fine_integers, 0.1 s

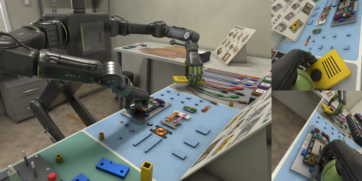R 441 -161 18, 2 9 -100, 26 96 9, 0, tips 18 38 105, 19 54 108, 7 44 65, -10 40 58, -21 40 53. L 525 228 53, -2 -1 -100, -53 85 0, 67, tips 15 -7 124, 21 -90 125, 4 -90 125, -13 -90 122, -27 -85 109. Base. Camera 765 -709 388, -47 79 -40, 86 51 1
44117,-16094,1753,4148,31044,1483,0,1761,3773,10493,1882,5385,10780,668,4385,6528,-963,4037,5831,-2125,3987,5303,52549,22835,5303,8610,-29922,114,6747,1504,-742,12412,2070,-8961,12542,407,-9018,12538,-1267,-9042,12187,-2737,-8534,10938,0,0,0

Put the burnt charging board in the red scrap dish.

44113,-16234,1851,4159,31056,1454,0,1847,4266,10263,2000,4741,10362,666,4384,6374,-971,4117,5713,-2107,4058,5191,52565,22807,5309,8608,-29922,115,5227,2049,-6843,10002,2094,-5167,11934,470,-6914,12145,-1202,-8086,12147,-2737,-8539,10936,-7,-1,-1
